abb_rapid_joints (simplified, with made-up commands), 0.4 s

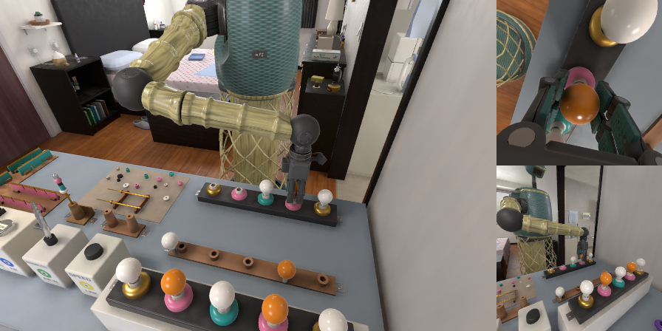R joints 77 20 83 101 75 81 -1, 652 102 84, 1 0 -100, 100 -10 1, 41. Torso joints 788. Camera 1251 -50 656, -79 0 -61, 1 100 -1
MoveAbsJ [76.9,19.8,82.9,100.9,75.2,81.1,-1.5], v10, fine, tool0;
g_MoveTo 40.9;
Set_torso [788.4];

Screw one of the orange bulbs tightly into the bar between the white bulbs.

MoveAbsJ [73.4,20.1,87.1,101.0,72.6,84.4,46.0], v50, fine, tool0;
g_MoveTo 36.2;
